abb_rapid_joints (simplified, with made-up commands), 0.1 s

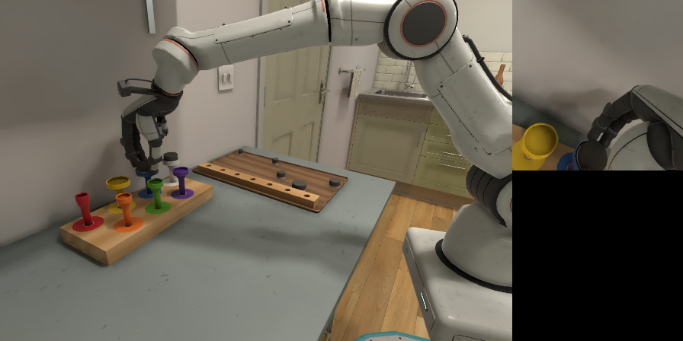R joints -5 36 68 -40 51 30, 843 22 980, 3 -1 -100, 91 -41 3, 41, tips 20 36 176, 34 98 178, 9 99 178, -15 61 80, -31 59 72. Torso joints 441. Base. Camera 405 593 1248, 24 -89 -39, -96 -27 3
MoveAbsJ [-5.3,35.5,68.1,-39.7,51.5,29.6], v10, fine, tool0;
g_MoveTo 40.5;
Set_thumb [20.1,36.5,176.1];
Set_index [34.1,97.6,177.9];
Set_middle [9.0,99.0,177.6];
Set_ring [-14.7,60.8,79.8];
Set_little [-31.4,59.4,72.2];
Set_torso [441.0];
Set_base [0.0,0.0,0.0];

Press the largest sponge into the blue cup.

MoveAbsJ [-5.3,35.5,68.2,-39.8,51.4,29.7], v10, fine, tool0;
g_MoveTo 43.2;
Set_thumb [20.1,34.9,176.2];
Set_index [34.1,99.8,177.9];
Set_middle [9.1,101.2,177.7];
Set_ring [-14.2,60.4,79.2];
Set_little [-30.2,59.3,72.9];
Set_base [-0.1,0.0,0.0];
